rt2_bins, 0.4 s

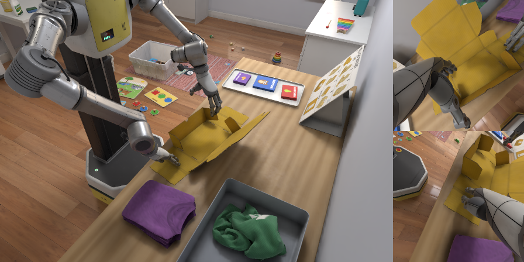R 546 -347 788, -7 -32 -95, 21 92 -33, 40, tips 30 104 101, 29 155 105, 5 166 109, -18 153 110. L 566 5 893, -25 1 -97, -94 22 24, 104, tips 8 20 127, 25 -123 129, 6 -123 130, -12 -123 126. Base. Camera 1021 -849 1633, -36 64 -68, 87 49 0

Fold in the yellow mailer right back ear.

0 129 130 121 128 128 128 157 128 128 128 128 128 128 128 128 128 128 128 128 129 113 122 136 132 89 0 128 128 128 128 128 128 128 128 128 128 128 128 128 128 128
